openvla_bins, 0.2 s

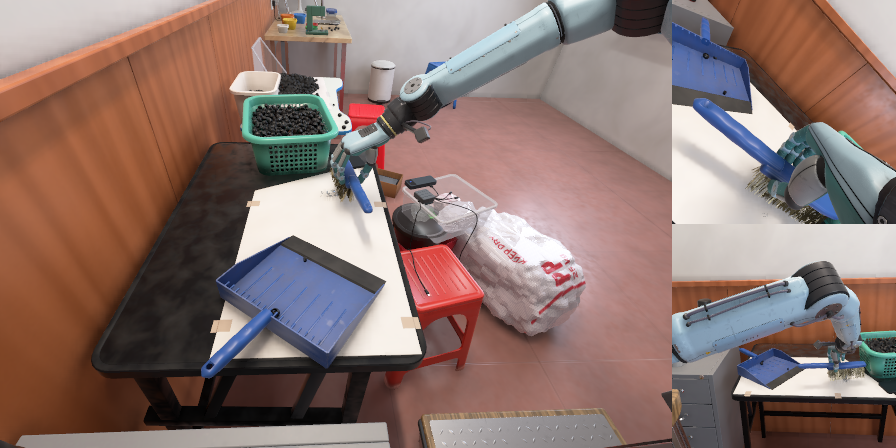R 35 -113 777, -23 74 63, -95 -1 -32, 30, tips 16 21 124, 22 67 126, 4 67 125, -12 67 122, -27 63 109. Camera 497, 4 -77 -64

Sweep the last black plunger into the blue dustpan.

128 128 128 128 128 128 42 128 128 128 128 128 128 128 128 128 128 128 128 128 128 128
